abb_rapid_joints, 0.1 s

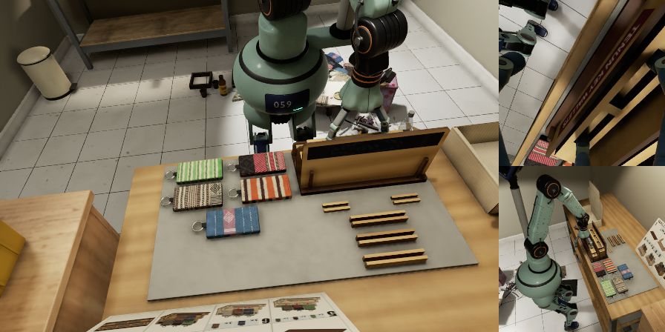R joints -19 16 131 -3 29 22, 312 120 79, -5 0 -100, 100 -1 -5, 132, tips 0 -70 146, 65 40 147, -65 39 147. Torso joints 285. Base. Camera 845 -143 612, -65 -1 -76, 9 99 -8
MoveAbsJ [-19.3,15.8,130.7,-2.7,29.5,22.2], vmax, fine, tool0;
g_MoveTo 132.1;
Set_thumb [0.0,-69.6,146.3];
Set_index [65.3,39.7,147.1];
Set_middle [-65.2,39.3,146.8];
Set_torso [284.7];
Set_base [0.0,0.0,0.0];

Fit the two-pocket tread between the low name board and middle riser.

MoveAbsJ [-19.1,16.2,130.7,-2.5,29.1,21.8], vmax, fine, tool0;
g_MoveTo 142.1;
Set_thumb [0.0,-69.3,146.3];
Set_index [76.8,41.2,143.1];
Set_middle [-76.1,40.3,143.4];
Set_base [-0.1,0.1,0.0];
